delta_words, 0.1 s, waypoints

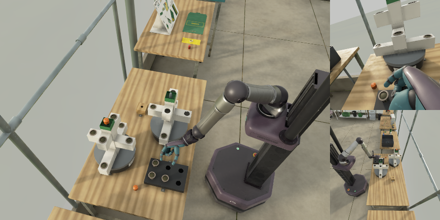R 37 1177 592, -30 62 -72, -92 1 39, 37, tips 15 11 124, 15 82 126, 7 44 74, -10 40 66, -21 39 59. Base. Camera 1359, 2 78 63, 100 -2 0

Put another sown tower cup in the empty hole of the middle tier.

R right 12 down 68 near 20 tipaway 1 cw 12t501500500i500500500m500500499r500500499l501500499 B501500500
